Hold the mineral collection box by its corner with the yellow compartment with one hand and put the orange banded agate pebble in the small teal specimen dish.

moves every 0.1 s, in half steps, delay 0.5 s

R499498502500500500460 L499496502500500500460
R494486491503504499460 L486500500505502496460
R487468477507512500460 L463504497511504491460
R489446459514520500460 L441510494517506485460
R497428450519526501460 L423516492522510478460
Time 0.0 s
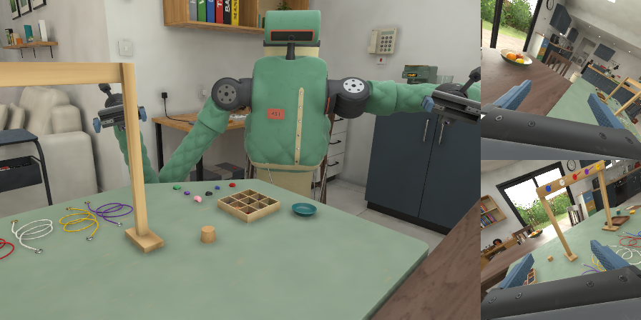C517 R423540458535507407408520467110e412643576 L619527418457507410412475541110e744529542

R512424453521528502460e421400403 L418516496526510476460
R526430462519526501478 L423514499525510478461
R536436469517522500500e445400413 L430512501521510480500
R541446475514520500500e438392441 L436510502519508482500
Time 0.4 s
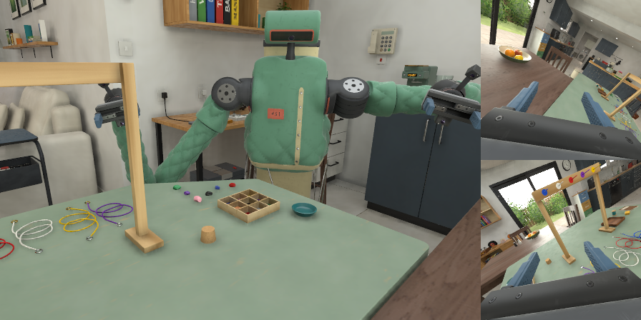C517 R421536454529511405406521473076e408639572 L614528417455514412412477541073e743532537

R545456480512518501500e432384464 L441510501518508483500
R548464482512518501500e441382463 L444512501518508483500
R556470482513518499500e475406433 L441512501518506483500
R564476483514518500500 L438514499519506482500
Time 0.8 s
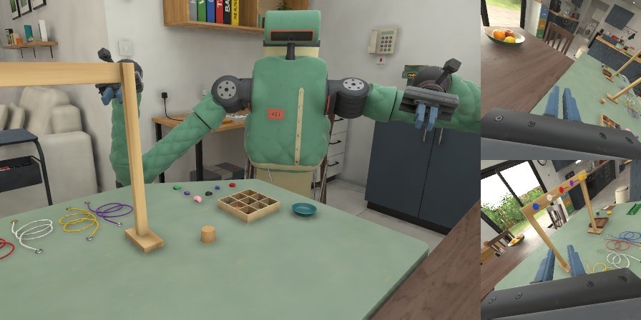C517 R425522444511525404403523495025e392619553 L598532415453537420412484544009e734547513

R575484485514518500500 L433516499521508480500
R589490490516520501500 L425520500525510478500
R592498497516520501500e557450379 L423520504525510478500
R583506503514520500500e534440414 L430516504521508480500
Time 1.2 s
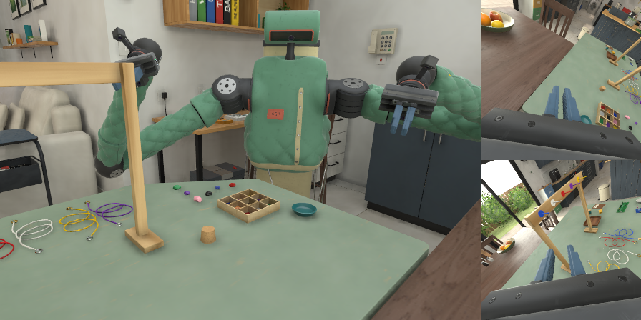C517 R435513438497534406403522512025e378594543 L585535416455553429413489547009e722551493

R575512507513518499500e515426442 L437514504518508483500
R565514510512516501500e490404469 L443512505517508485500
R554518512510512499500e476386493 L453512505516506487500
R546520514510512499500e472380503 L458512505513506487500
